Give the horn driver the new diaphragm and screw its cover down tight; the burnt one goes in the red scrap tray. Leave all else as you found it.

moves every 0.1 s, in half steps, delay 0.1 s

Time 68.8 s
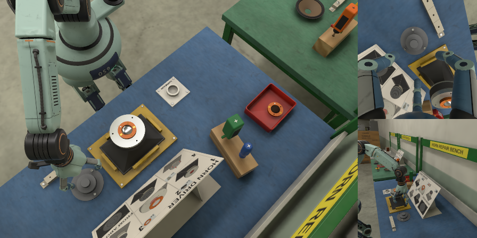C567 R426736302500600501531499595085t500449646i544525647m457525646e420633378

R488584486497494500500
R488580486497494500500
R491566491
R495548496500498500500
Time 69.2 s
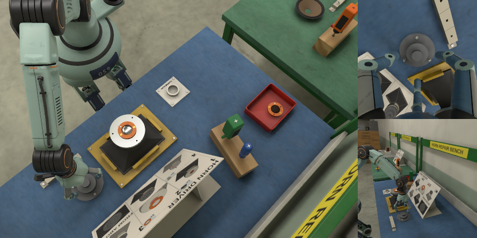C567 R423753299500600501527500596085t500449646i544525647m457525646e420640371

R498524499
hold
hold
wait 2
R500516500t500503500i497498500m503498500
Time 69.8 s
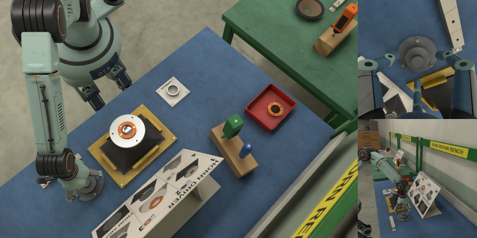C567 R423756299500600501526499596085t500449646i544525647m457525646e420642369

R500532500t500508500i490495499m510494499
R498536499t500503500i497498500m503498500
R500530500t500510499i489493498m512493498
R500520500t500498500i503501500m497502500
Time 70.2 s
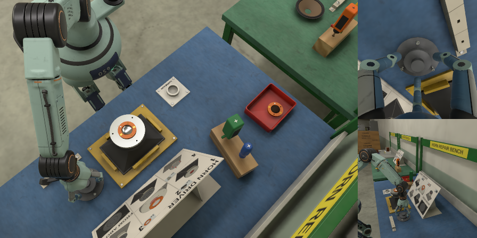C567 R423762299500600501526499596073t500454646i538522646m462522646e420645367

R500514500i503502500
Ri505504501m494504501
hold
Rt500506500i494497500m505497500
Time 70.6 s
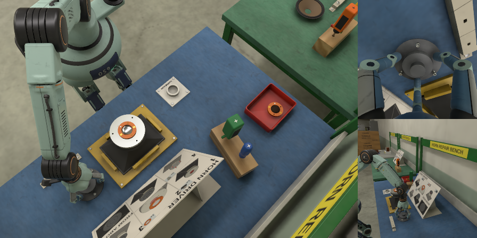C567 R423765299500600501526499596077t500453646i540523647m460523646e420646366

Rt500512500i490494500m510494500
Rt500512500i490494500m510494500
Rt500501500i498499500m502499500
Rt500505498i490494497m509495497
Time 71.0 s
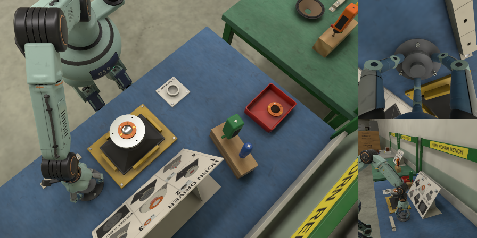C567 R423765299500600501526499596064t500460646i535520647m465520646e420646366

Rt500512496i481489493m518490494
Rt500517495i477487491m523487492
R500500500i478488493m522488493
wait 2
R500480500
R500456500m522489493
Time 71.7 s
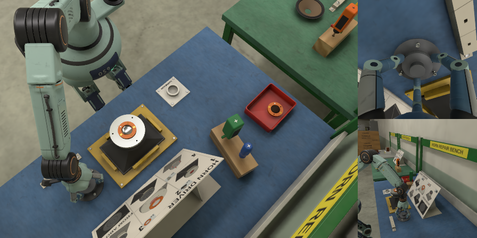C567 R423764299500600501526499596062t500461646i534519646m465519646e420645367

R499426502
R499406502
R500394500
R502394501
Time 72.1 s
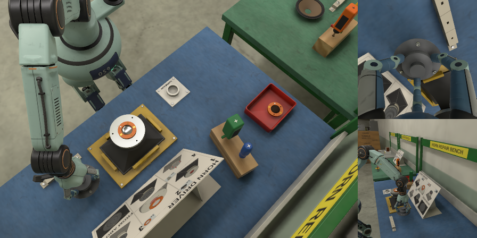C567 R423744299500600500526500596062t500461646i534519646m465519646e419637374

R506396505
R512402514
R532418534500500500500
R554440554
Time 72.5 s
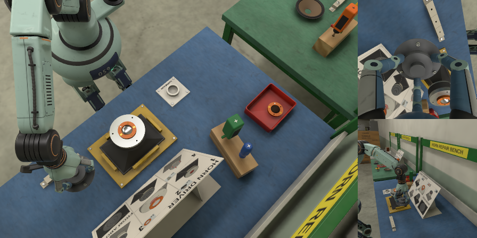C567 R427723303500600500527500596062t500461646i534519646m465519646e420628384

R566466565
R570482571
R571492572
R570494571
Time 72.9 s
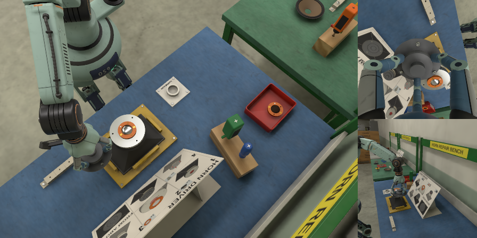C567 R442718318500600500527501596062t500461646i534519646m466519646e424621397

R565496564
R561498562
R560502561
R555508557
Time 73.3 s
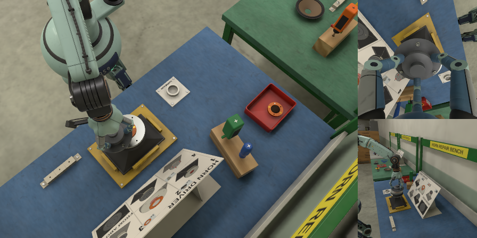C567 R455718332500600499527501596062t500461646i534519646m466519646e427617406

R536522536
R515532513i478489493
R502530501
R500522500
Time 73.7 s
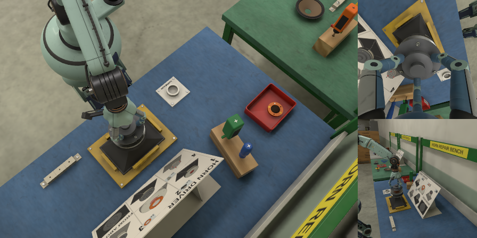C567 R460724337500600500527500596062t500461646i534519646m465519646e428617406

R499512502
R500502500
hold
hold
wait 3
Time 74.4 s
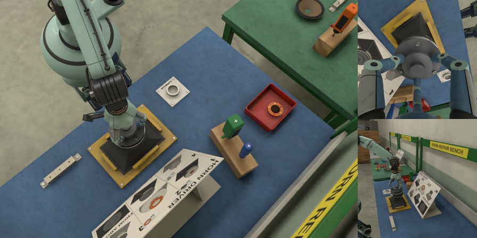C567 R460725337500600500526500596062t500461646i534519646m465519646e429618405

R498502499500498500500
R500504497500496500500
hold
hold
hold
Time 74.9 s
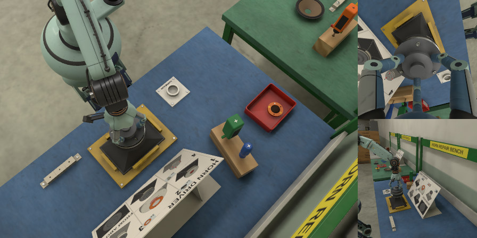C567 R460726337500600500525500597062t500461646i534519646m465519646e429618405

R500502500
R500506500
R499508502
R499506502
R500506500
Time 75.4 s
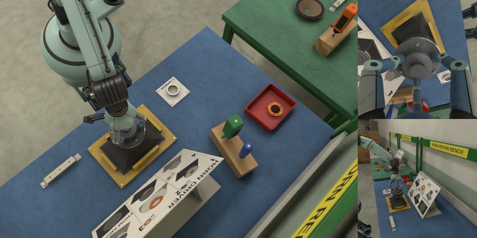C567 R460727337500600500525500597062t500461646i534519646m465519646e429618404

R500508500
R500506500
hold
hold
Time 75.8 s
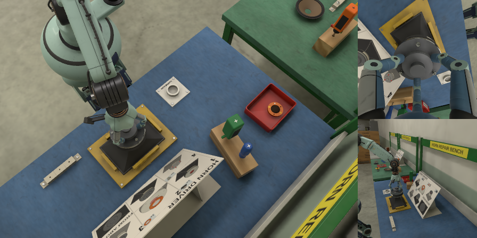C567 R460728337500600500525500597064t500460646i535520646m464520646e429618404

Rt500508498i489494497m512495497
Rt500501500i499500500m501500500
Rt500498500i502501500m498501500
Rt500496500i503502500m497502500
Rt500493500i505503500m495503500
Ri505503500m495503500
Rm497502500
Ri501501500
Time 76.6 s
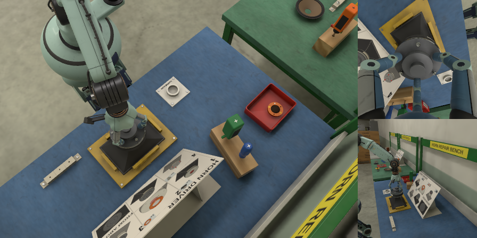C567 R460728337500600500525500597076t500454646i540523646m460523646e429618404

R500486500t500497500i502501500m498501500
R500460500i502501500
R502438501499498502500t500489500i510506500m491506500
R508424503496494505500i509505500
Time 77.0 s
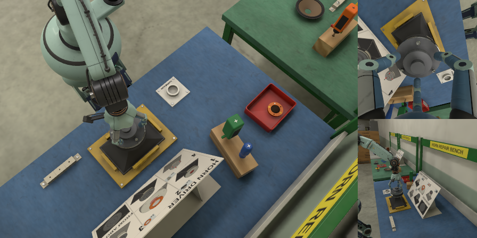C567 R460723337500600500525500597081t500451646i542524646m458524646e428617407

R523438509493482512500
R543472516487466525500m497502500
R559494521481454533500
R567500524476452532500
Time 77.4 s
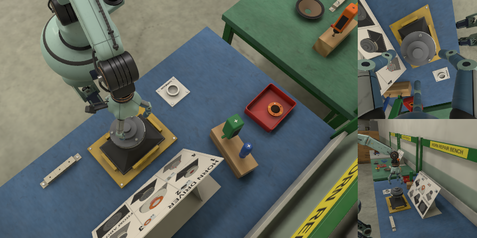C567 R466712339487599490505510599099t500442646i550529646m450529646e430616412

R566502525476452530500
R561502525474450528500
R562502523473450527500
R564504524471450526500
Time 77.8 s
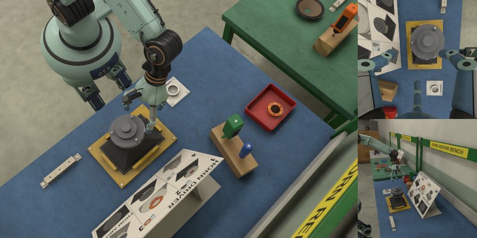C567 R480712344474590464464526590099t500442646i550529646m450529646e437616416

R561504525471452526500
R558502525471450523500
R560502524470450520500
R561504525469448519500
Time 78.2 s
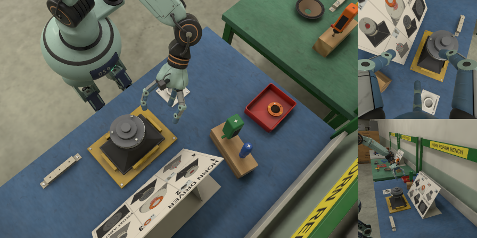C567 R494712348477574436429533563100t500442646i550529646m450529646e442618419

R566506525467446518500
R566506525469448515500
R566510525472448514500
R570514526471444513500
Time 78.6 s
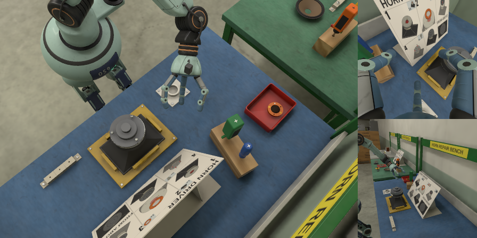C567 R509713353499554416408532522100t500442646i550529646m450529646e448619422

R570524523472442514500
R566538518475442514500
R560554499478444514500
R556572474481446513500
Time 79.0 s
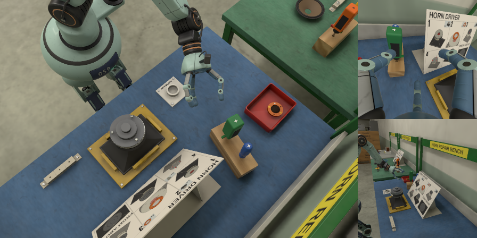C567 R525719358531538413405522476100t500442646i550529646m450529646e456625420

R539566467487458511500
R515534479494480505500
R500508493
hold
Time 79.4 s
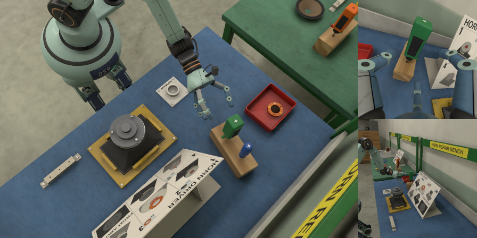C567 R532729354549534420413513453100t500442646i550529646m450529646e462630415

hold
hold
hold
R512498474
